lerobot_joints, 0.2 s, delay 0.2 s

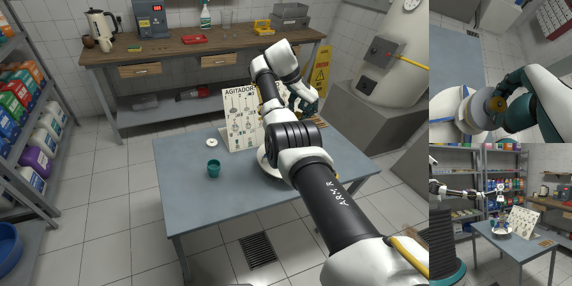R joints 72 16 31 -32 -110 98, 560 -496 306, 0 0 -100, -54 -84 0, 21, tips 13 28 124, 23 64 126, 6 65 125, -10 42 56, -22 42 51. Torso joints 348. Base. Head -18 42. Camera 89 -30 733, 68 -23 -70, -31 -95 1
{"j1.pos": 71.8, "j2.pos": 16.3, "j3.pos": 31.0, "j4.pos": -31.8, "j5.pos": -110.1, "j6.pos": 98.2, "grip.pos": 22, "thumb_x.pos": 13.1, "thumb_y.pos": 28.4, "thumb_z.pos": 124.4, "index_x.pos": 23.4, "index_y.pos": 63.7, "index_z.pos": 125.6, "middle_x.pos": 6.3, "middle_y.pos": 65.4, "middle_z.pos": 125.4, "ring_x.pos": -10.3, "ring_y.pos": 42.3, "ring_z.pos": 56.1, "little_x.pos": -21.8, "little_y.pos": 41.5, "little_z.pos": 51.1, "t1.pos": 347.9, "forward.pos": 0.0, "left.pos": 0.0, "turn_left.pos": 0.0, "pan.pos": -17.9, "tilt.pos": 42.1}

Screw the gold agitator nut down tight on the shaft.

{"j1.pos": 59.0, "j2.pos": 17.9, "j3.pos": 56.2, "j4.pos": -28.5, "j5.pos": -107.2, "j6.pos": 73.1, "grip.pos": 35, "thumb_x.pos": 13.9, "thumb_y.pos": 21.6, "thumb_z.pos": 124.6, "index_x.pos": 23.5, "index_y.pos": 71.8, "index_z.pos": 125.8, "middle_x.pos": 6.3, "middle_y.pos": 71.6, "middle_z.pos": 125.9, "ring_x.pos": -10.3, "ring_y.pos": 41.3, "ring_z.pos": 58.1, "little_x.pos": -21.8, "little_y.pos": 40.5, "little_z.pos": 52.1, "t1.pos": 347.9, "forward.pos": 0.1, "left.pos": -0.1, "turn_left.pos": 0.0, "pan.pos": -17.9, "tilt.pos": 42.1}
